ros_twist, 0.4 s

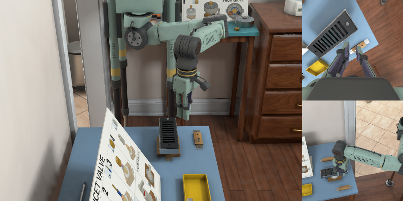R 713 196 939, 0 0 -100, -83 55 0, 19. Base. Camera 1890 156 1674, -86 -6 -51, -6 100 -1

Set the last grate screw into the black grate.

twist: {linear: {x: 0.046, y: 0.093, z: -0.021}, angular: {x: 0.00, y: -0.01, z: 1.75}}
gripper: {position: 0.019}
cmd_vel: {linear: {x: 0.000, y: 0.000}, angular: {z: 0.000}}
